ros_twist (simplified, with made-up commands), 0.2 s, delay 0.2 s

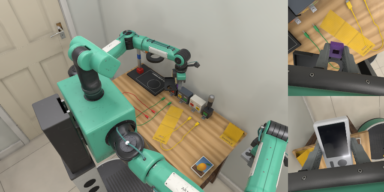R 510 -511 306, 0 0 -100, -100 -3 0, 57. L 571 48 271, 0 -1 -100, -58 -81 1, 25. Base. Camera -80 -607 1158, 35 58 -73, 83 -56 -4

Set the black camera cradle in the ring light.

right_twist: {linear: {x: 0.000, y: 0.000, z: 0.000}, angular: {x: 0.00, y: 0.00, z: 0.00}}
right_gripper: {position: 0.047}
left_twist: {linear: {x: 0.069, y: 0.220, z: 0.120}, angular: {x: -0.01, y: 0.00, z: 0.53}}
left_gripper: {position: 0.000}
cmd_vel: {linear: {x: 0.000, y: 0.000}, angular: {z: 0.00}}
